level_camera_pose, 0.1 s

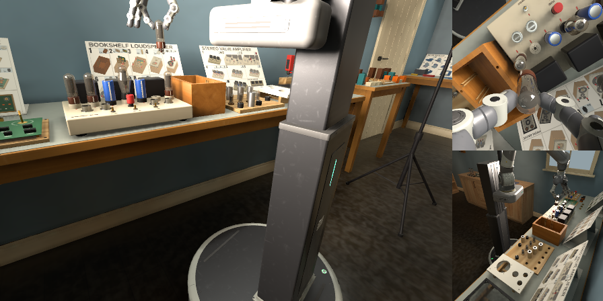R -245 -68 965, 0 100 2, -100 -1 6, 24, tips 0 -24 175, 30 94 177, 0 22 178, -30 94 176. Base. Camera 1086, 1 41 91, 100 -4 0
R439483491500600502400499506024t500500500i500500500m500500500r500500500 B500500500

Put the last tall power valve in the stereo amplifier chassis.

R433489483499600501401499512009t500523491m500464483
